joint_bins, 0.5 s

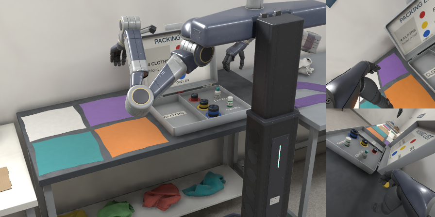R joints 58 68 -80 76 102 -81 -72, 486 -239 110, -1 2 -100, 7 100 2, 59, tips 15 10 124, 24 84 126, 6 84 125, -10 40 66, -21 39 59. L joints 103 71 -50 121 85 -97 9, 329 400 293, 0 0 -100, -100 0 0, 96, tips 15 12 123, 21 -106 124, 4 -106 125, -13 -107 122, -28 -104 102. Torso joints 635. Base. Camera -1224 949 924, 81 -37 -45, -43 -90 -3

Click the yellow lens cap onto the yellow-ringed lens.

78 131 139 54 132 128 91 168 128 127 128 128 129 128 128 129 128 128 128 128 128 128 128 128 128 128 128 128 128 128 255 128 128 128 128 128 128 128 128 128 128 128 128 128 128 128 128 128 128 128
